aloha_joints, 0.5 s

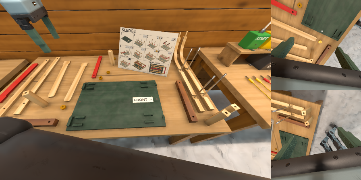R joints 49 112 3 108 -56 95 -109, 368 -458 366, 13 16 -98, -77 -61 -20, 110. L joints 154 58 -104 88 -72 108 -35, 499 399 352, -1 0 -100, -91 -42 1, 110. Torso joints 380. Base. Head 10 52. Camera 198 13 514, 60 11 -79, 18 -98 0
[2.695, 1.018, -1.810, 1.536, -1.254, 1.882, -0.607, 1.00, 0.849, 1.946, 0.056, 1.887, -0.973, 1.657, -1.903, 1.00, 0.380, 0.000, 0.000, 0.000, 0.178, 0.910]

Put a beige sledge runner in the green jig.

[2.696, 1.017, -1.810, 1.535, -1.254, 1.884, -0.608, 1.00, 1.195, 1.798, -0.245, 1.914, -0.998, 1.692, -1.592, 1.00, 0.379, 0.000, 0.000, 0.000, 0.178, 0.910]
